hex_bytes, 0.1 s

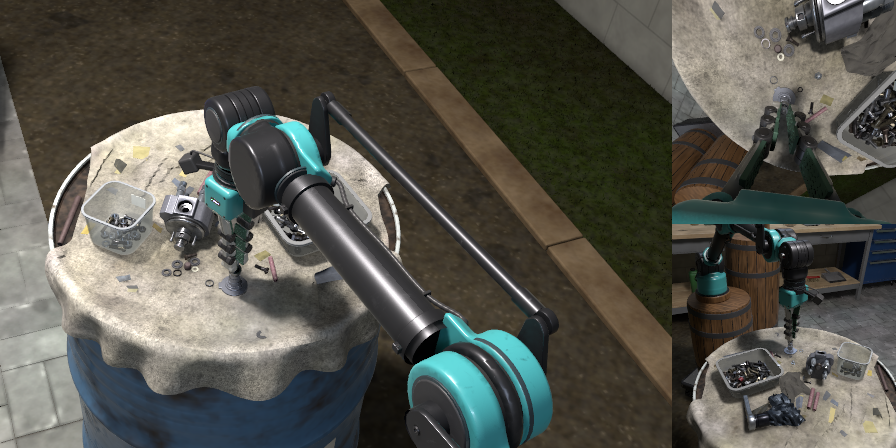R -53 936 896, 0 100 0, 65 0 76, 10. Camera 1009, 7 69 72, 99 -11 0

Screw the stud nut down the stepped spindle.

800800800800800800D93
